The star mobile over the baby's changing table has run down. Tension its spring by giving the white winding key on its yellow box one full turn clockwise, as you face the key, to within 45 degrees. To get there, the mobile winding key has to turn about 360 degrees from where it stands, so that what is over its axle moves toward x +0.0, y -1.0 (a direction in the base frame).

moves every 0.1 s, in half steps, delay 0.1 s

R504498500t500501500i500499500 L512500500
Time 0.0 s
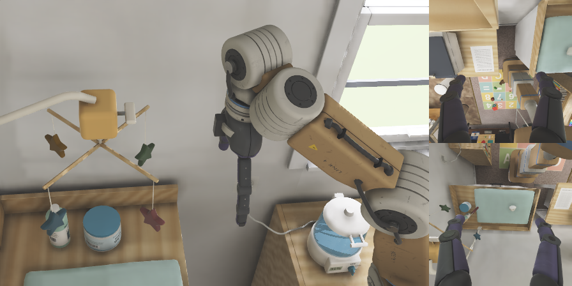C546 R523661386500600500516500401126t500426646i500574647e577633361 L492717207500600500484500599126t500575646i500426647e556679220

R501502510504490498500t500512500i500488500
R494506525508474495500
R483512546515452491500t500510499i500490499
R474518564520434487500t500507499i500490499
R469522575523422486500t500506500i500489500
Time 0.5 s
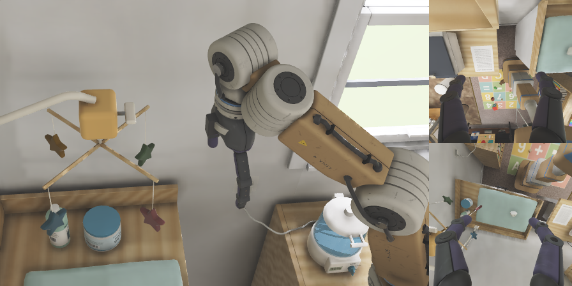C546 R519664395505599511547507412102t500440646i500558647e572635363 L492717207500600500484500599126t500575646i500426647e556679219

R465526577523416486500t500505500i500488500
R466526576523416491500t500506500i500488500
R466528576524418496500t500507500i500488500
R469528575523422505500t500508500i500488500
R474528571520426513500t500508500i500488500
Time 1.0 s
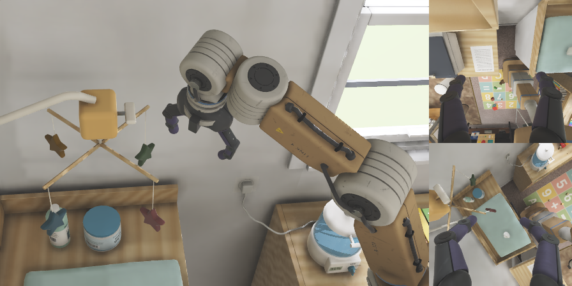C546 R509672416496594533594515470073t500451646i500540647e571636367 L491717207500600500484500599126t500575646i500426647e556679219

R479528567516434524500t500508500i500488500
R484524563509446534500t500508500i500488500e537486516
R487522558502454542500t500510500i500495500e534488529
R489520547496462547500t500512500i500495500e529494537
R486518541490470550500t500512500i500496500e524498548
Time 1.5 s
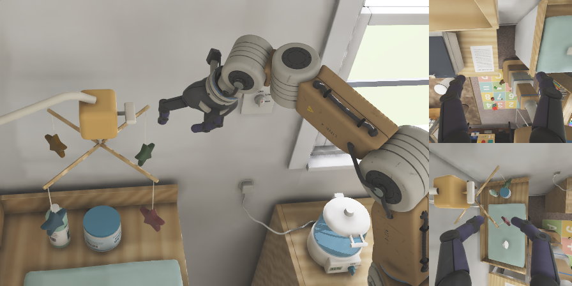C546 R503678431458586529591539516047t500464646i500527647e579632371 L492717207500600500484500599126t500575646i500426647e556679219

R486516534485476550500t500502500i500498500e516504557
R485516531482478550500t500506498i500487496e510510570
R485514528481480552500t500505500i500499500e503518578
R482512524480484551500t500508498i500491497e494526581
R480512521477484552500t500502501i500505502e490536588
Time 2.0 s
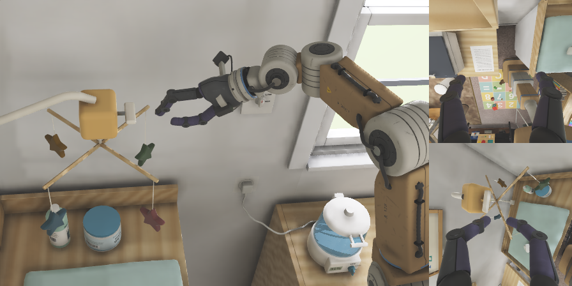C546 R496682440420560506559577524028t500475645i500519645e584634387 L492717207500600500484500599126t500575646i500426647e556679219

R478512517476486549500e484546589
R476510516475488551500e477558589
R477512514475490551500
R478510512477490544500i500501500
R483506508482492536500
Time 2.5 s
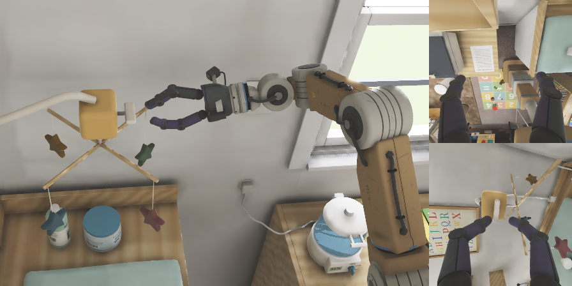C546 R488685445402515486514599507031t500476646i500523647e582650415 L492717207500600500484500599126t500575646i500426647e556679219

R488504504485494528500
R493500500491498518500
R499498497
R503496495499500502500
R505498496
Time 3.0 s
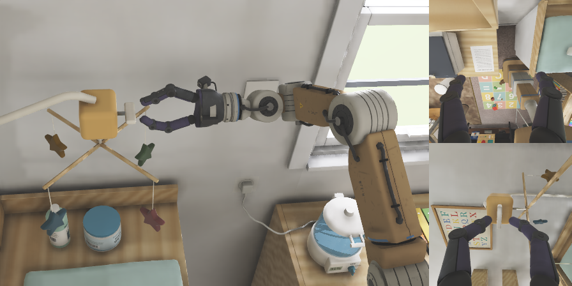C546 R486686446401500483500600500031t500476646i500523647e582657421 L492717207500600500484500599126t500575646i500426647e556679219

Rt500501500i500499500
R498496496t500505500i500495500
R489494488
R480492483t500505500i500495500
R477494483t500505500i500495500
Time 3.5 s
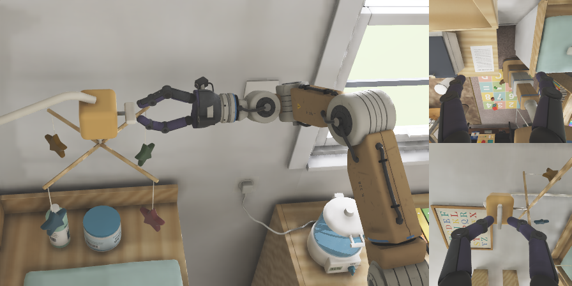C546 R483686444401500483500600500021t500481646i500519647e581657421 L492717207500600500484500599126t500575646i500426647e556679219

R480494490t500505500i500495500e472506492
R487496494t500505500i500495500e472508492
Rt500505500i500495500e479506496
R502496497t500505500i500495500
Rt500500499i500494500
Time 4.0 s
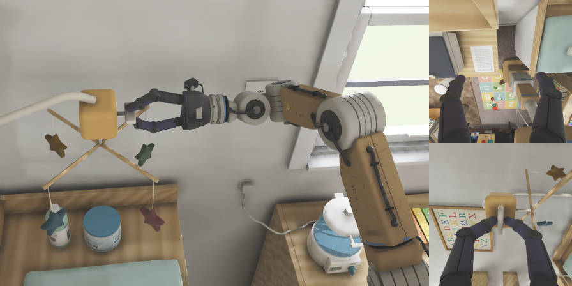C546 R479685443401500483500600500008t500488646i500512647e577658419 L491717207500600500484500599126t500575646i500426647e556679219

Rt500505498i500492497
Rt500515493i500479489
Rt500524487i500468479
Rt500525486i500466478
Rt500525486i500466478
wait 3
R507496497496500500500
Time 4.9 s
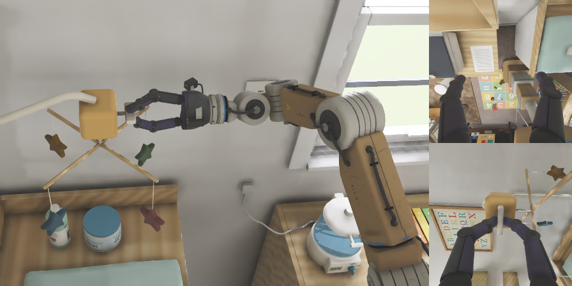C546 R479685443401500483500600500003t500490645i500510646e576657419 L491717207500600500484500599126t500575646i500426647e556679219

R507496497474500496500
R505496496447500490500
R507496497420500485500e500506504
R507496497400500482500e492508502
R505496496391500481500
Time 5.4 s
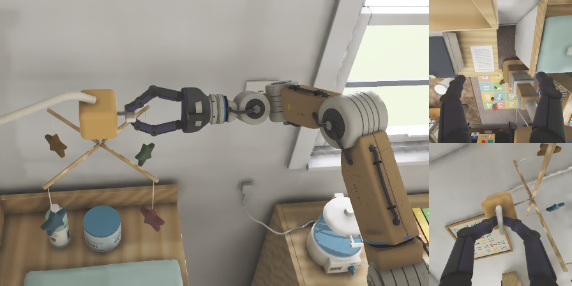C546 R479686443401500483509585448004t500490645i500510646e578657420 L491717207500600500484500599126t500575646i500426647e556679219

R505496496387500481500e493506503
R507496497388500479500e487504499
R507496497392500480500e491504499
R507496497390500480500e493506500
R506496499387500481500
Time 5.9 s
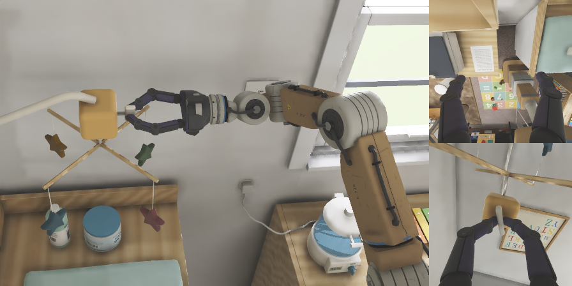C546 R479686443401500483517499401004t500490645i500510646e577657420 L491717207500600500484500599126t500575646i500426647e556679219

R506496499388500479500e495506504
R506496499390500480500e491504499
R506496499391500481500e491504499
R506496499390500480500e493504500
R506496499388500479500e491504499
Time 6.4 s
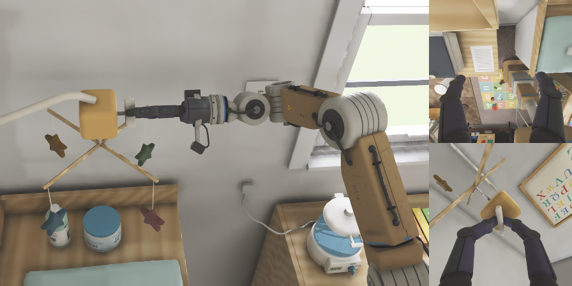C546 R479685443401500483509414451004t500490645i500510646e578658420 L491717207500600500484500599126t500575646i500426647e556679219

R506496499394500481500
R506496499417500486500e501506506
R506496499444500491500
R506496499473500495500
R506496499489500498500
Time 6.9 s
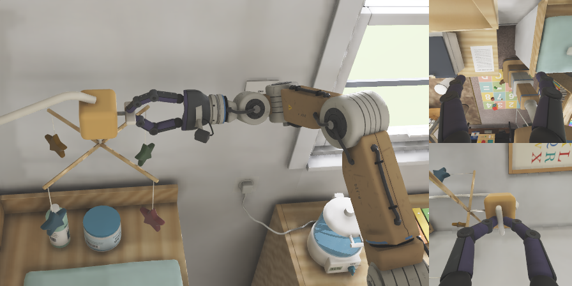C546 R479685443401500483498401513004t500490645i500510646e579658421 L491717207500600500484500599126t500575646i500426647e556679219

hold
hold
hold
hold
hold
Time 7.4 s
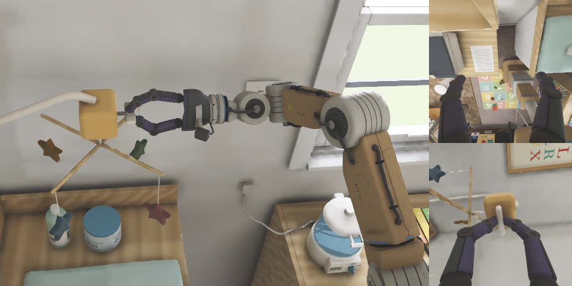C546 R479685443402500483498401514004t500490645i500510646e579658421 L491717207500600500484500599126t500575646i500426647e556679219

hold
hold
hold
hold
hold
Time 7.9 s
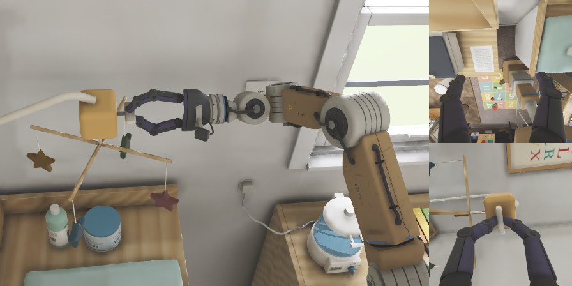C546 R479685443402500483498401514004t500490645i500510646e579658421 L491717207500600500484500599126t500575646i500426647e556679219

R506496499504500500500t500513495i500481491
R508496498509500501500t500501500i500499500
R514498500512500503500t500498500i500502500
R523498500514500504500t500497499i500504499
R534496502526500504500t500490499i500510499
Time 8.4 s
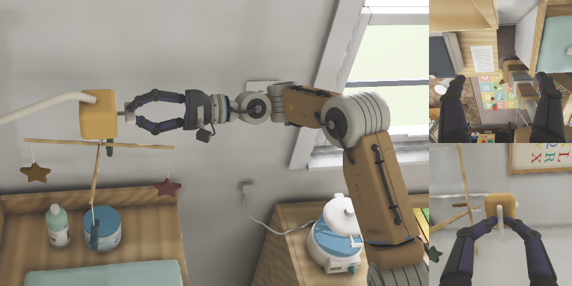C546 R480686443402500483499400508009t500487646i500513647e579658421 L491717207500600500484500599126t500575646i500426647e556679219

R535494501538500507500t500491500i500511499
R522496499561500512500i500507500 L513502499
R508498498583500514500
R504498498595500517500
R502496497600500518500e489504498
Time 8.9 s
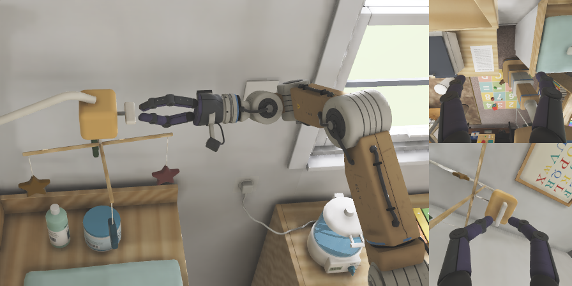C546 R485685444401500483508410456027t500478646i500522646e579656419 L492717207500600500484500599126t500575646i500426647e556679219

R504496498600500518500
R507496497597500519500e499504502
R507496497599500520500
R505496496599500520500e498504503
R502498497600500518500
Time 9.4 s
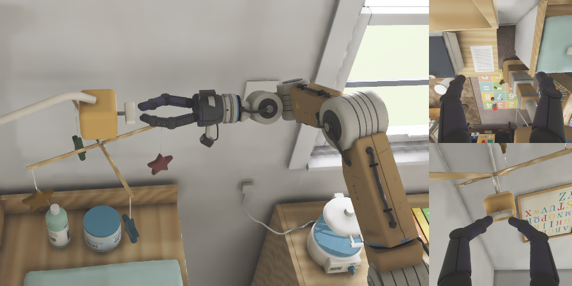C546 R485685444401500483517492402027t500478646i500522646e578657419 L492717207500600500484500599126t500575646i500426647e556679219

R504498498600500518500e499502502
R504498498600502518500
R505496496600500518500e497502501
R505496496601500519500e497504501
R504496498599500520500e499504502
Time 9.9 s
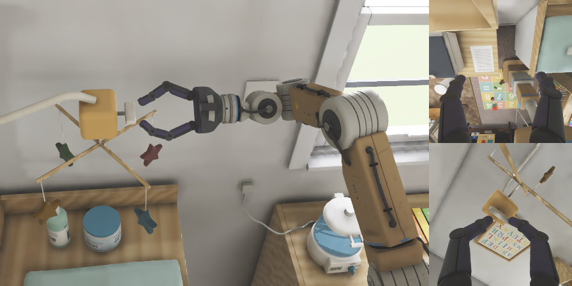C546 R485685444402500483511575435027t500478646i500522646e578656419 L492717207500600500484500599126t500575646i500426647e556679219

R504496498591500517500e497504501
R504496498580500515500
R496496495564500512500e487504499
R487496494547500508500e492504502
R481496493532500506500e492508502
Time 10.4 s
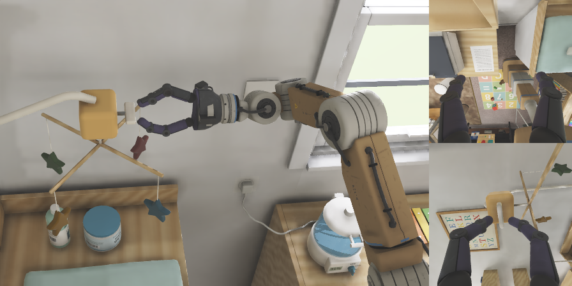C546 R484685444401500483501600492027t500478646i500522646e577657419 L492717207500600500484500599126t500575646i500426647e556679219

R481498493518500505500e487510499
R485496493511500502500
R492496495
hold
hold
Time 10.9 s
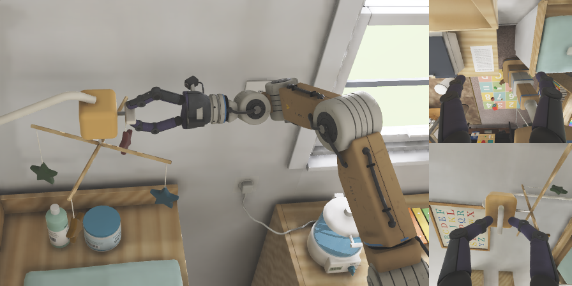C546 R479686443402500483499600505027t500478646i500522646e575658419 L492717207500600500484500599126t500575646i500426647e556679219

hold
hold
hold
R506494494
hold
